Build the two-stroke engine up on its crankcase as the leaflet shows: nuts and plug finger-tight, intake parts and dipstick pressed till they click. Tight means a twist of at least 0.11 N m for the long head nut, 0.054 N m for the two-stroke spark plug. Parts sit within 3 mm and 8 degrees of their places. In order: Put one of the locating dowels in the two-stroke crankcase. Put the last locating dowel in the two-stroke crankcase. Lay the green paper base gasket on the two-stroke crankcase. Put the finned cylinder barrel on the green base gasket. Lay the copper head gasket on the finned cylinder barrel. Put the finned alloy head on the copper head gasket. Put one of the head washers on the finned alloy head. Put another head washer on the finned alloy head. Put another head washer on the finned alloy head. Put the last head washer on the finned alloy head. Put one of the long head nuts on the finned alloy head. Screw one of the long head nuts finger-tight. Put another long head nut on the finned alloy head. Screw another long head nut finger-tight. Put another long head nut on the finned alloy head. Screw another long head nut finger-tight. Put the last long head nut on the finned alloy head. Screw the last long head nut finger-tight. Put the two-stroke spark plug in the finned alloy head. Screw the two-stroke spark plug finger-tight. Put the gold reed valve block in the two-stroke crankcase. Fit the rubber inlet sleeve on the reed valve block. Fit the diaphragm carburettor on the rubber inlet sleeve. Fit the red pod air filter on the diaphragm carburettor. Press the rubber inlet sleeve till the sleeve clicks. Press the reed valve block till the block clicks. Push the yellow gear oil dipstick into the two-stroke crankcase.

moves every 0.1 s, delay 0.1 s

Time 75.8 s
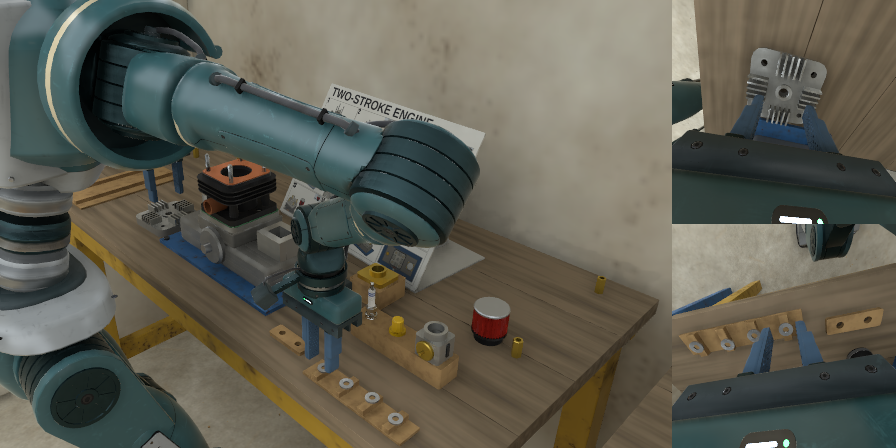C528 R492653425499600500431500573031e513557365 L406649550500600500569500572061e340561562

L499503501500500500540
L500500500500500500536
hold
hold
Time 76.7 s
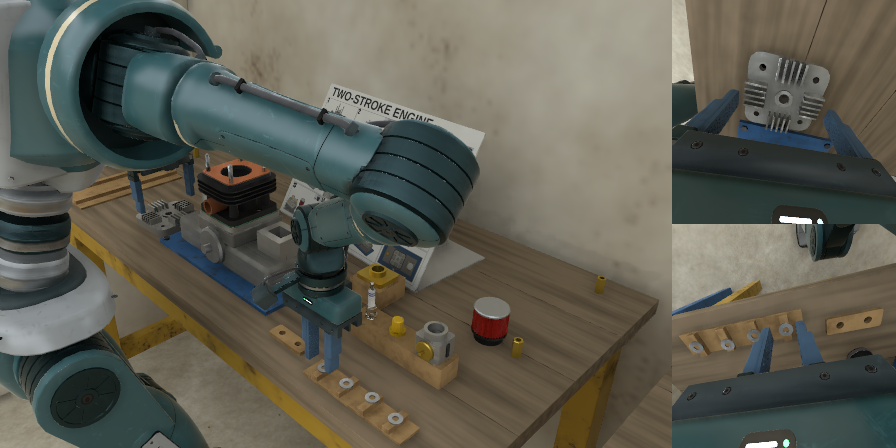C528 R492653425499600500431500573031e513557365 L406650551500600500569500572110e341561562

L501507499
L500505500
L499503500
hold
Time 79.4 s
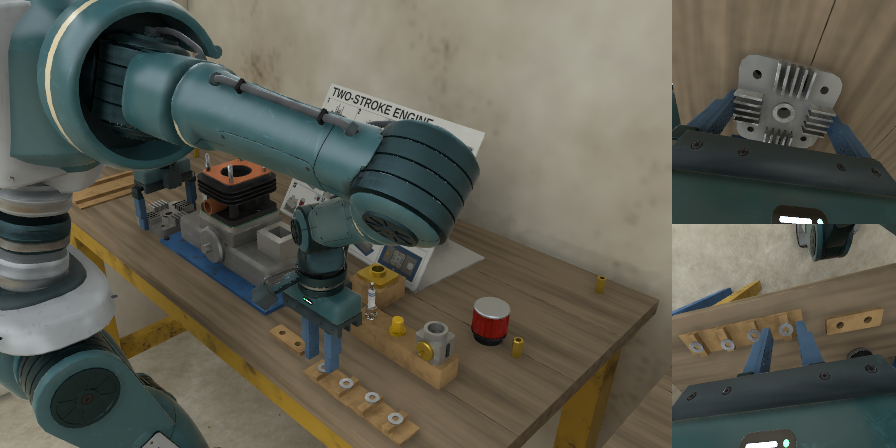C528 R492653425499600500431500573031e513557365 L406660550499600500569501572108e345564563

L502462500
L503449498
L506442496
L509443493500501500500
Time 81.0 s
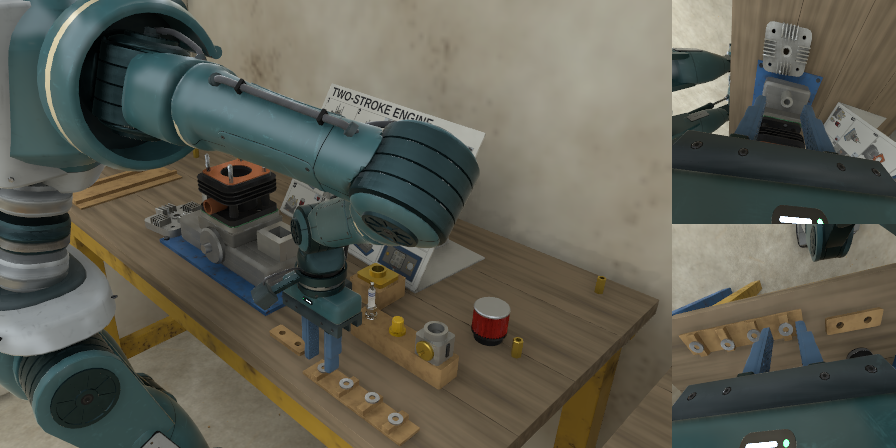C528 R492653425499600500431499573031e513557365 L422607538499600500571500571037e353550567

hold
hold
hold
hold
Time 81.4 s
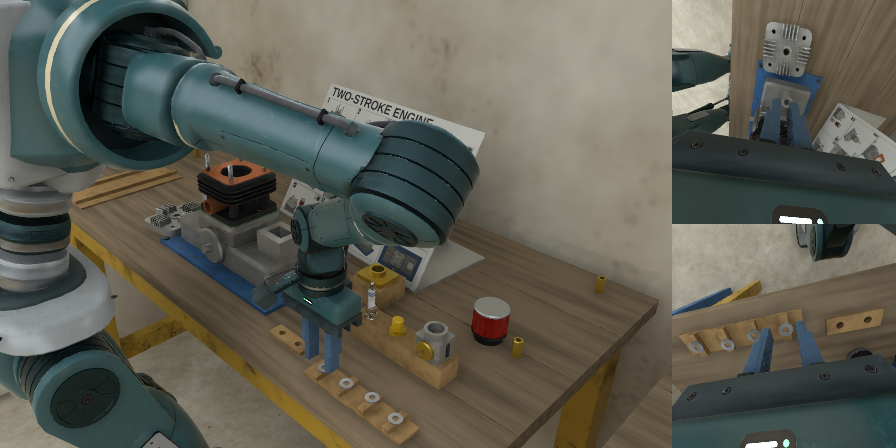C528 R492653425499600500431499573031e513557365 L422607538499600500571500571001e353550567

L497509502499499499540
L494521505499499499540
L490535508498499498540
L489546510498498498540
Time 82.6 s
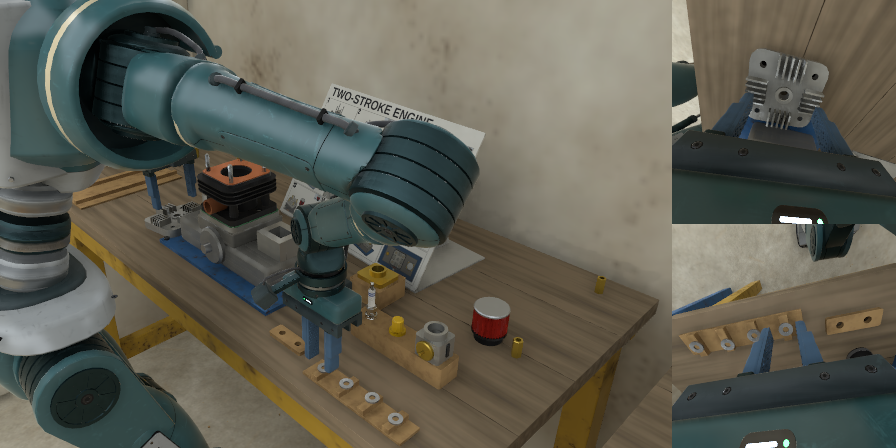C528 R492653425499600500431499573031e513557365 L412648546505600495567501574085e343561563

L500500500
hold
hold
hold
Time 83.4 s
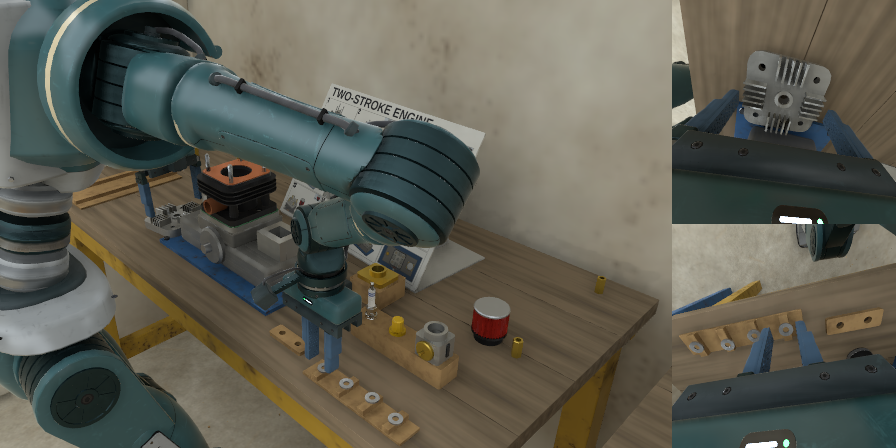C528 R492653425499600500431500573031e513557365 L412651546505600495567501574110e344562563

hold
hold
hold
L500502500
L500504500
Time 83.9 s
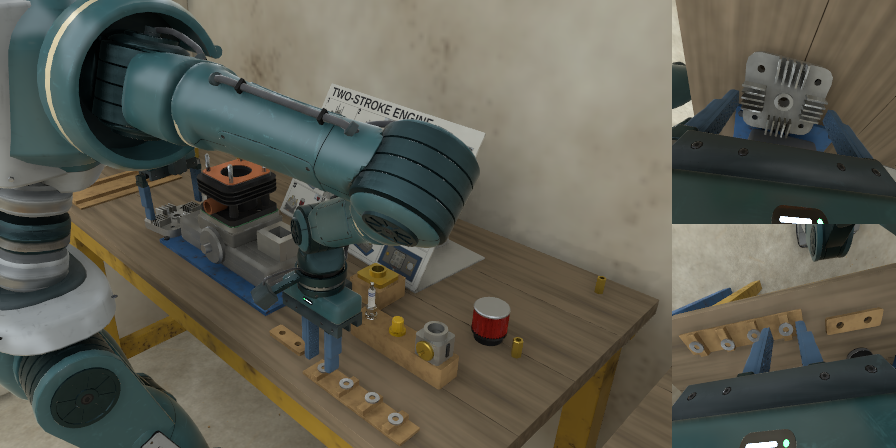C528 R492653425499600500431499573031e513557365 L412652546505600495567500574110e344563563

L500508499
L501511499
L501514499
L501515499
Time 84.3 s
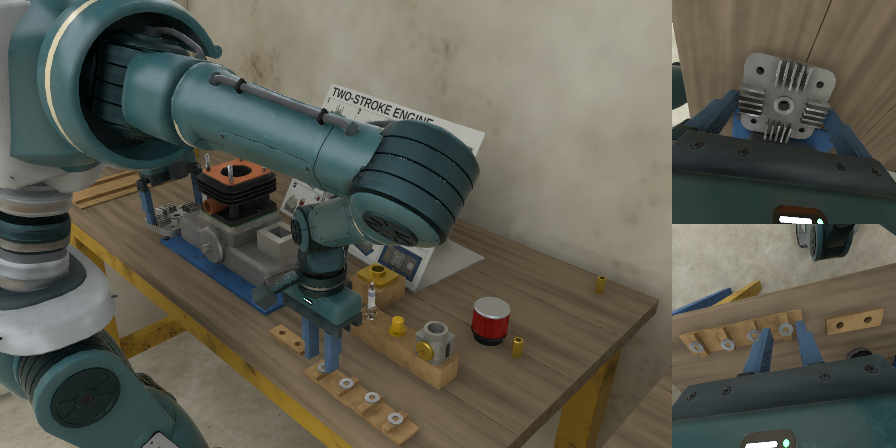C528 R492653425499600500431500573031e513557365 L412656546505600495567501574110e346565563

L500511499
L500505500
hold
L500500500
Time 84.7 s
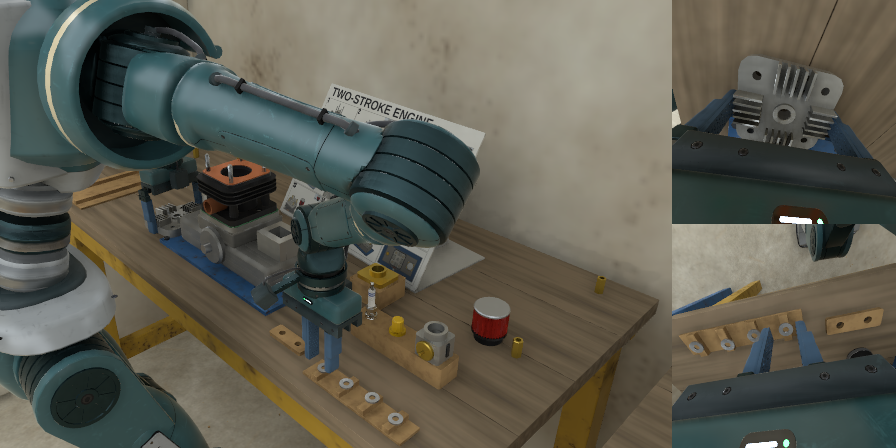C528 R492653425499600500431500573031e513557365 L412659546505600495567501574110e347566563

L500500500500500500460
L500500500500500500460
L500500500500500500490
L500500500500500500490
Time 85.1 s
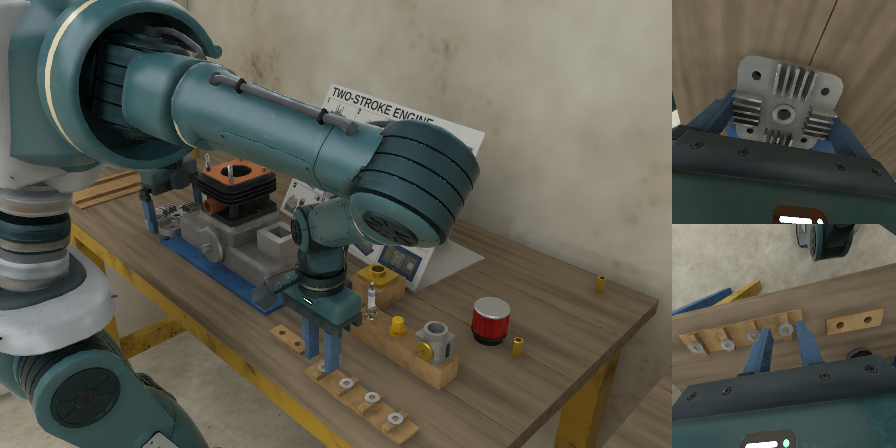C528 R492653425499600500431500573031e513557365 L412659546505600495567501574108e347566563

L500500500500500500490
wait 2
L500496500
L500491500501500501500
L501485500502500501500
L500483500502500502500
L500484500502500502500
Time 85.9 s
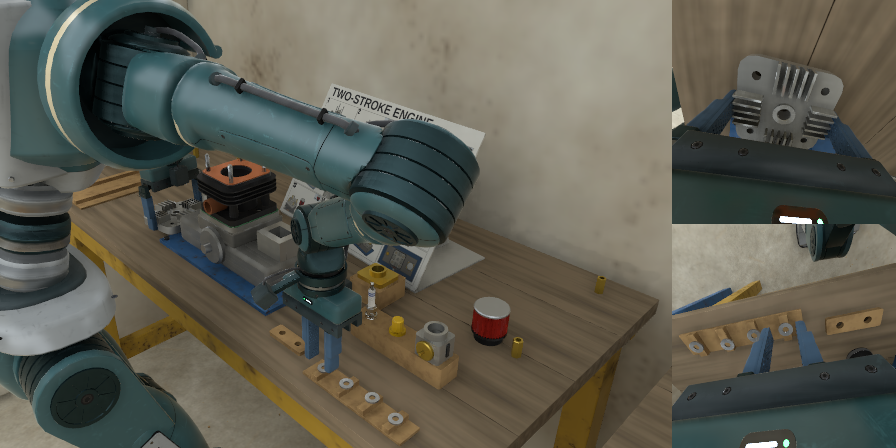C528 R492653425499600500431500573031e513557365 L412656546504600496567500574108e346565563

L501488500502500502500
L500493500
L500497500
hold
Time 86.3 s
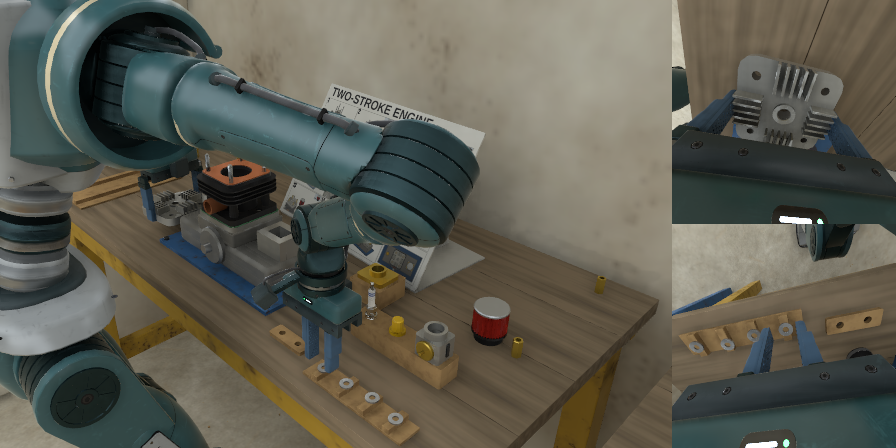C528 R492653425499600500431500573031e513557365 L412652546501600498567500574108e347564564

hold
hold
L500489500
L500479499
L501467499
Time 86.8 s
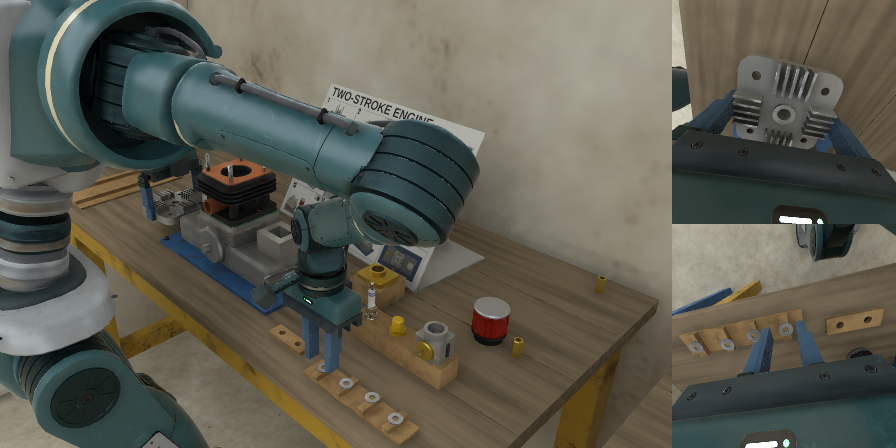C528 R492653425499600500431500573031e513557365 L412649546501600498567500574108e345563563

L501461499
L501457499
L501457499e494485499
L503456499e497485500
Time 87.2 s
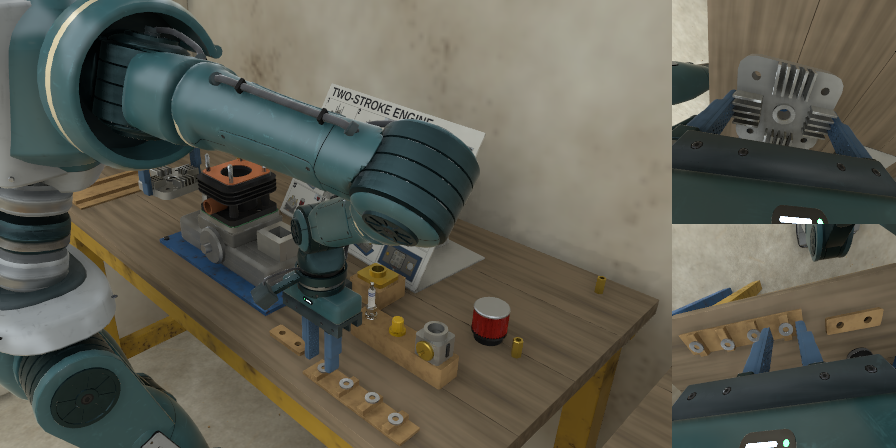C528 R492653425499600500431500573031e513557365 L413633545502600498567500575108e342557563

L503457498500501500500e498487500
L504457497e499488501
L504456496e503489501
L506456496e507489503
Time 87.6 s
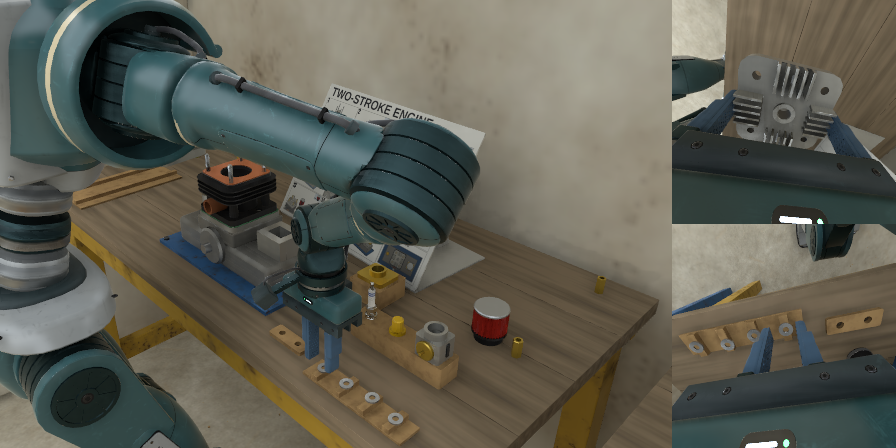C528 R492653425499600500431500573031e513557365 L414612544502600498567500574108e341551563

L507458495e510488505
L509458493501501500500e512488505
L510459492e516486505
L513461490e522486506
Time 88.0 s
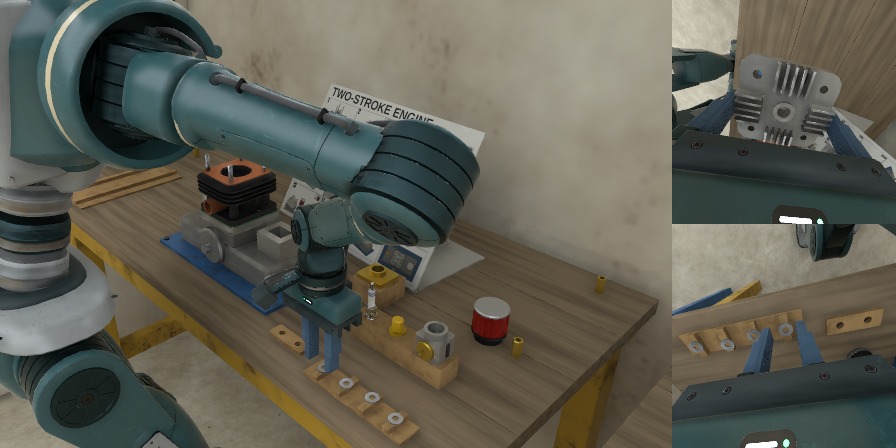C528 R492653425499600500431500573031e513557365 L417596542502600499568500573108e346546565

L516462488500501501500e527485507
L521466485e532483507
L525473481500502500500
L529486478501502500500
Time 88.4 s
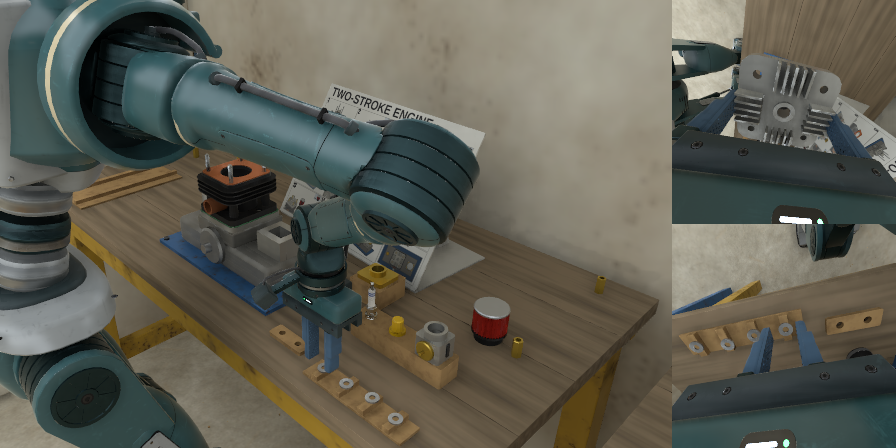C528 R492653425499600500431500573031e513557365 L425582536501600499569500573108e360539568

L531498476501502500500
L529512477500502500500
L527522479500502500500
L523529482
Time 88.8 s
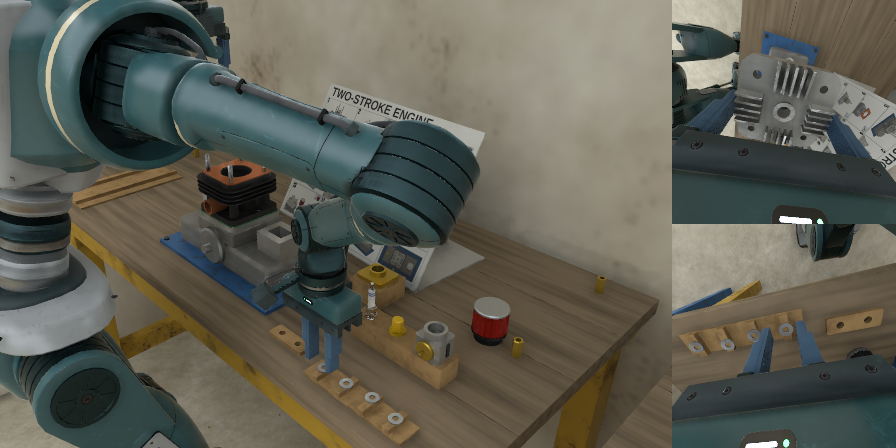C528 R492653425499600500431500573031e513557365 L438583526500600499571500570108e379539568

L519532485500501500500e526511497
L514535489500501500500e518512498
L511535492
L506527496
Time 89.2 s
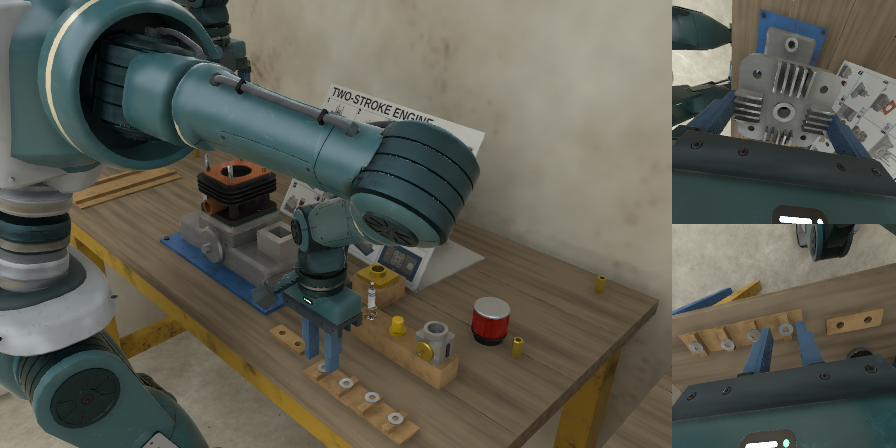C528 R492653425499600500431500573031e513557365 L446598520500600500572500569108e388545567

L502517498
L500507499
hold
L500499500
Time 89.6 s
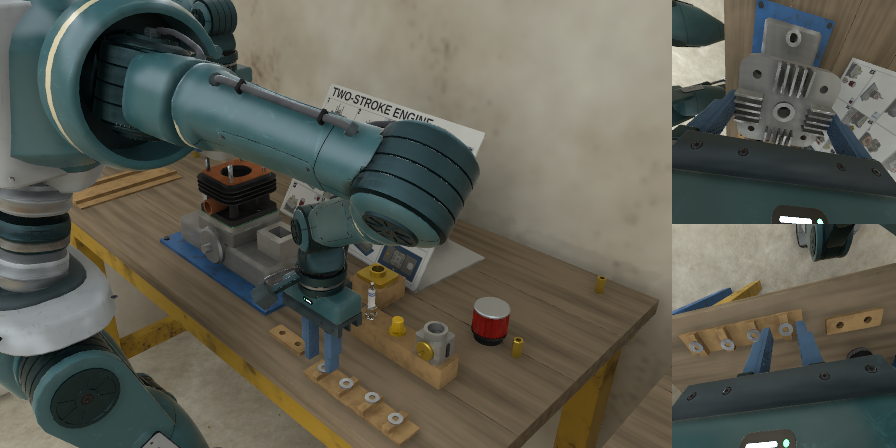C528 R492653425499600500431499573031e513557365 L447605519500600500572500569108e389548567

hold
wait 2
L504498495
L509499490
L512499487501501500500
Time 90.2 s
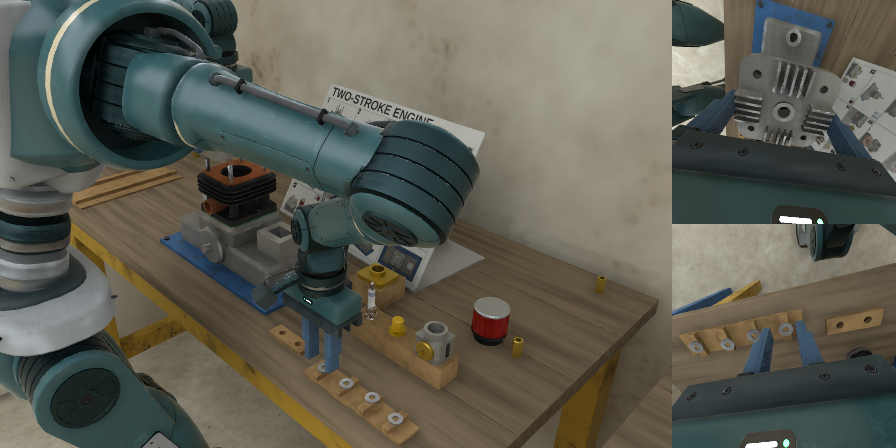C528 R492653425499600500431500573031e513557365 L449605517500600500572500569108e392548566

L511500488
L506501493500500500500
L502503498
L500504500
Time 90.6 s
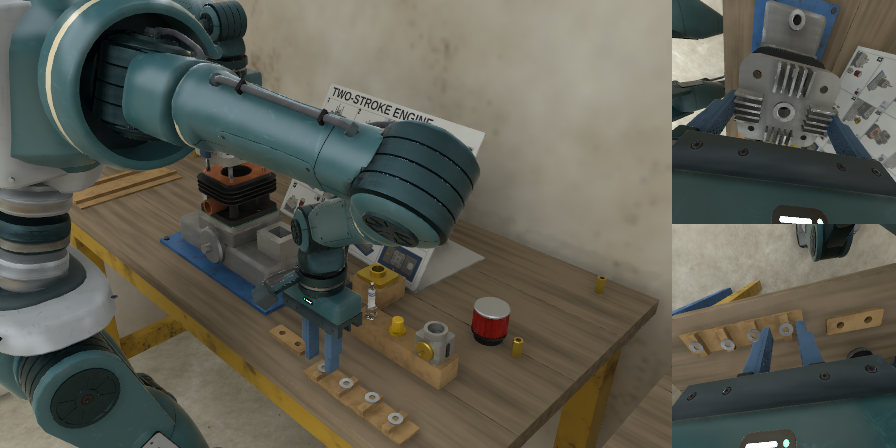C528 R492653425499600500431500573031e513557365 L452606514500600500573500569108e397549564

L500504500
L500502500
hold
hold
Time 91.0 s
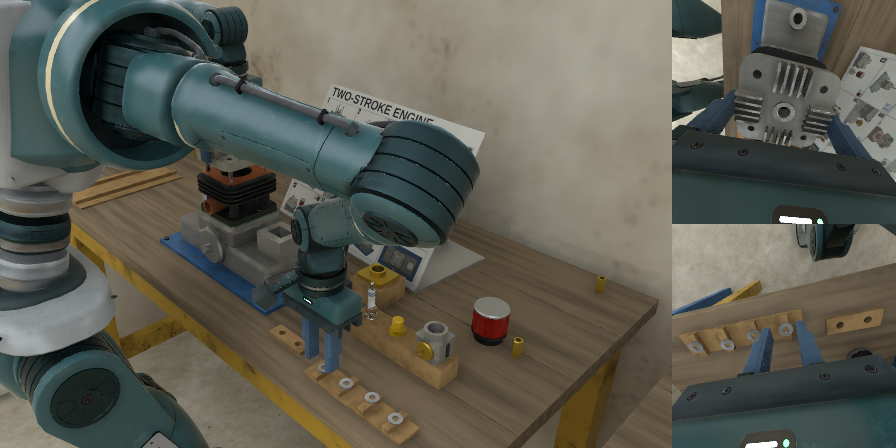C528 R492653425499600500431499573031e513557365 L452608514500600500573500569108e397549564

L500507500
L500516500
L500516500
L499510500
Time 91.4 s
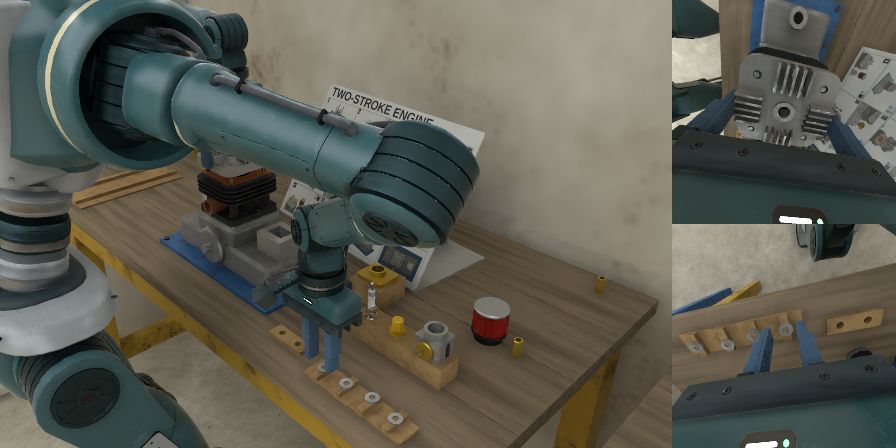C528 R492653425499600500431500573031e513557365 L452613514500600500573500569108e397552564

L499504500
L500501500
hold
hold
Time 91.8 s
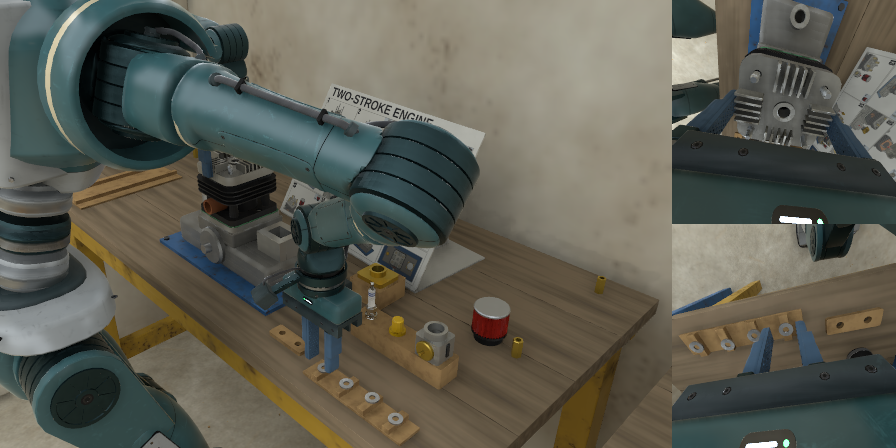C528 R492653425499600500431500573031e513557365 L452615514500600500572500569108e397553564

L500501500500500500514
hold
hold
hold
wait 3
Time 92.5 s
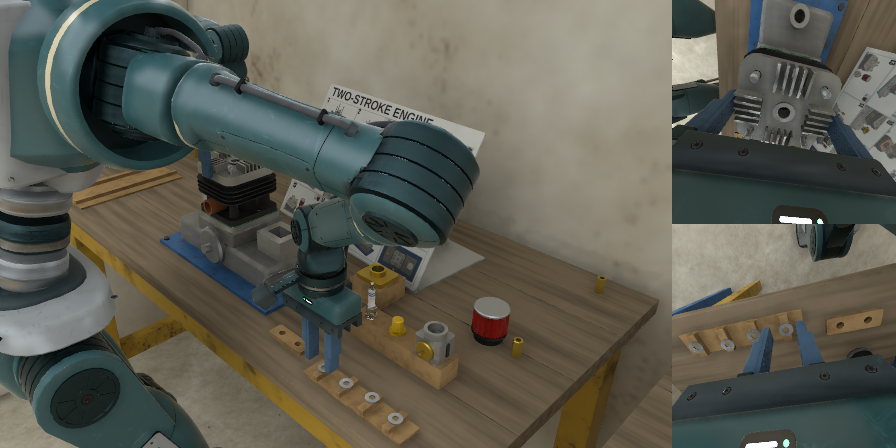C528 R492653425499600500431500573031e513557365 L452615514500600500573500569110e397553564

R499506500 L500490500
R498512501 L500480500
R498511500 L499473502500499500500
R500506500500500500469 L498472507500496500500
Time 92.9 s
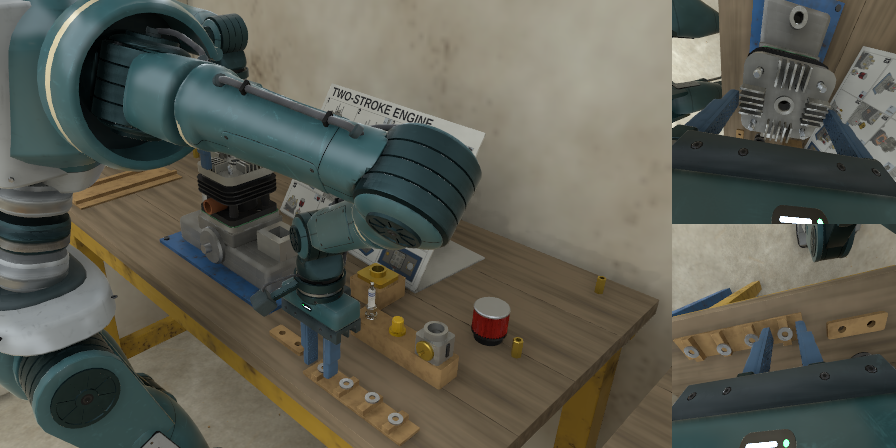C528 R492657425499600500431500573031e514559368 L452608515500600500572500569110e396550564

L496477521499489498500
L494487536497481497460
L491498549496475495460
L490506557496471494460e445504508
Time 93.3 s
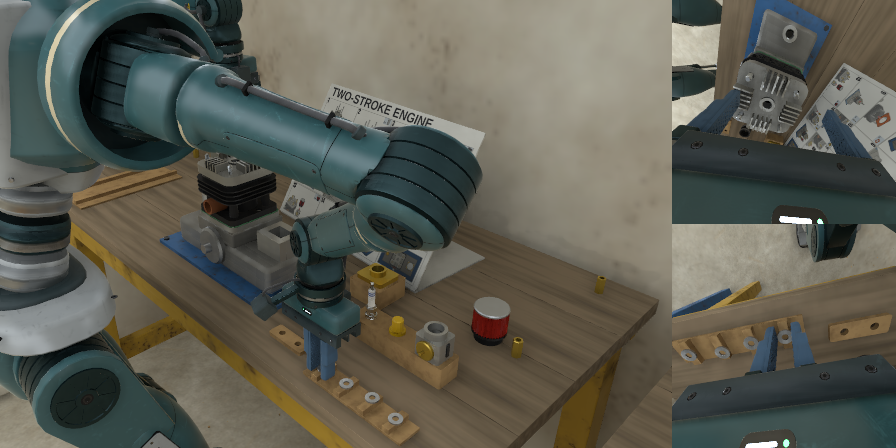C528 R492657425499600500431500573019e514559368 L449602529505600497552500585098e382548568

L489513559497470493460
L489516558498470493460
L489519559499470493460
L490520558500471493460
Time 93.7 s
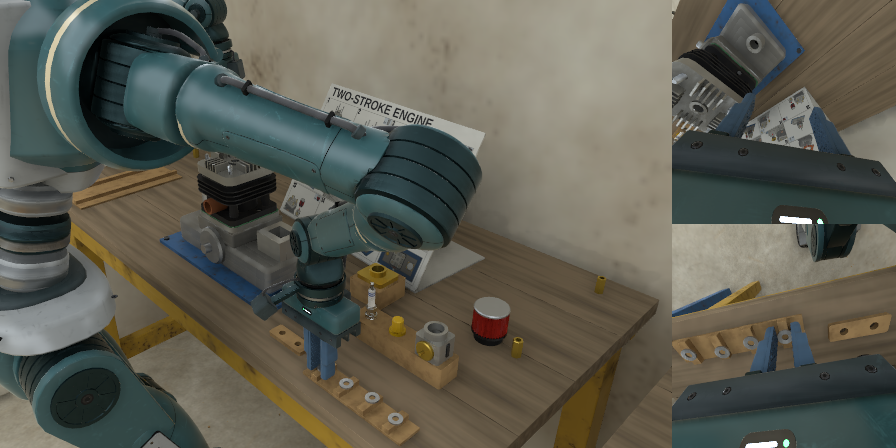C528 R492657425499600500431500573019e514559368 L444608554517599498510500600062e362551568

L490522558500471493466
L490523558501471493500
L490524557502471493500
L491524556503472493500
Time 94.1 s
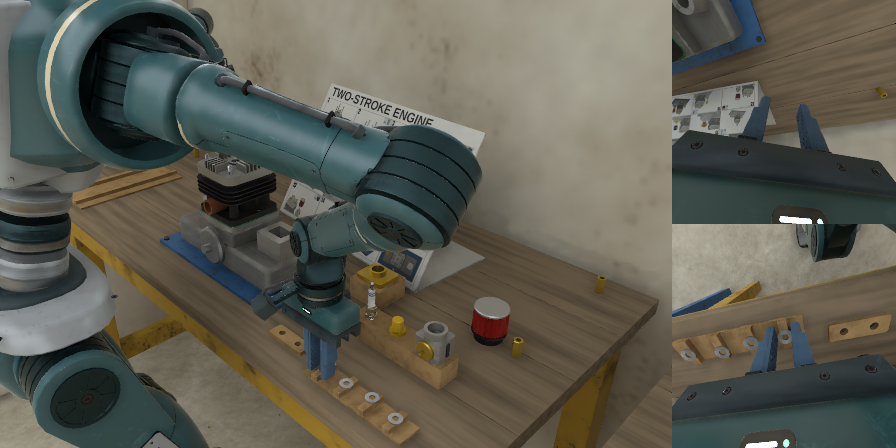C528 R492657425499600500431500573019e514559368 L439618579525596509467500594028e352555566

L491525557504472494500e497504499
L491526555504473494500
L492527555504473494500
L493528554505474495500
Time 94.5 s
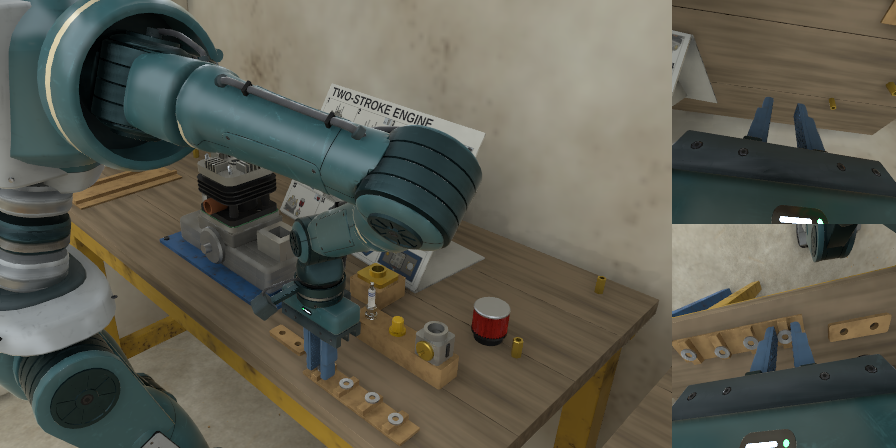C528 R492657425499600500431500572019e514559368 L434630603526593524432500573028e352558566

L494529555506474496500
L494531553505475496500
L496530547505478497500
L498527539505482498500
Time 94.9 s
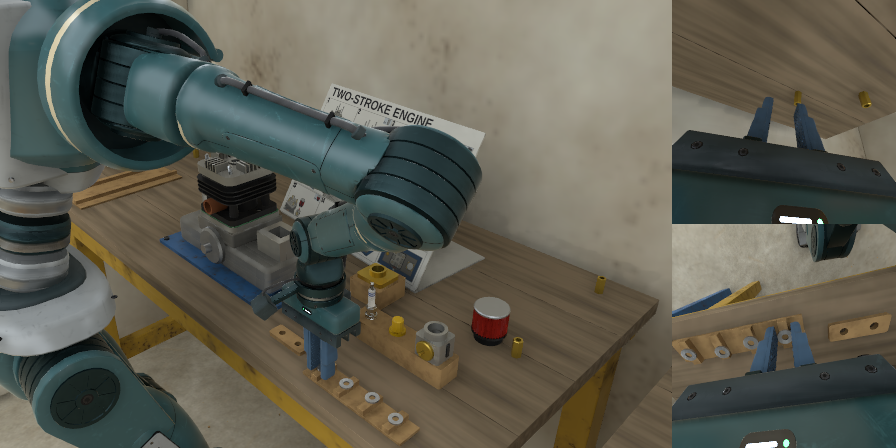C528 R492657425500600500431500572019e514559368 L431643626519590540410500544028e362565567

L500521526503489499500
L502514515502495499500
L503507506501498500500
hold
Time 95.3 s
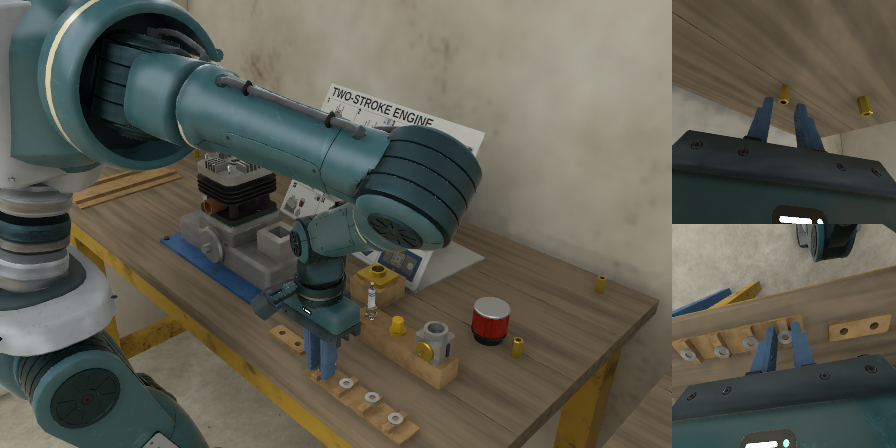C528 R492657425499600500431500573019e514559368 L430649634516588544406500533028e369570566

hold
hold
hold
R500491501
R500480503500501500500
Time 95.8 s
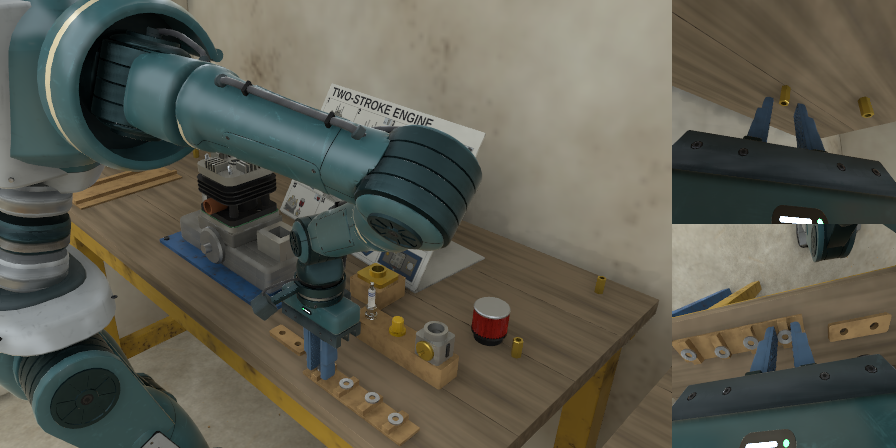C528 R492657425499600500431500572019e514559367 L431649634515588544406500533028e370570566

R500469512500503499500 L500500500
R500463523500505500500
R498460536500507500500
R495461544500508500500
